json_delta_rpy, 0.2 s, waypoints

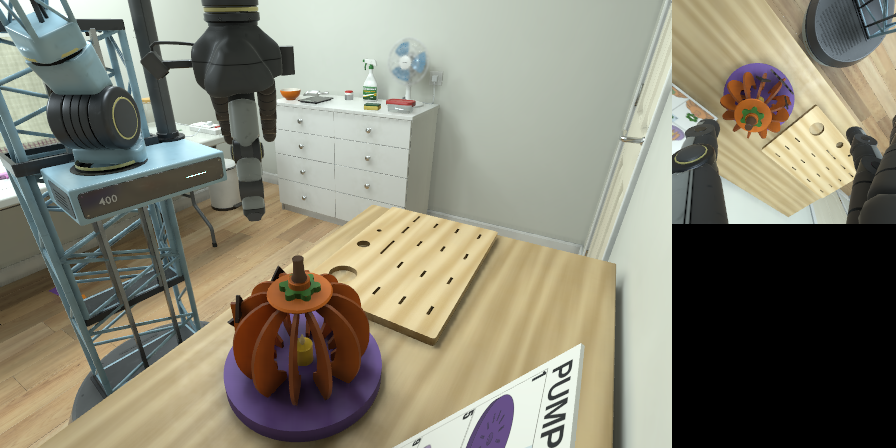R 619 3 306, -4 4 -100, -80 59 5, 152, tips 0 -93 176, 30 125 157, 0 91 178, -30 125 157. Camera 1031 -282 475, -60 66 -46, 74 67 -1

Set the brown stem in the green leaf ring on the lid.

{"done": true}
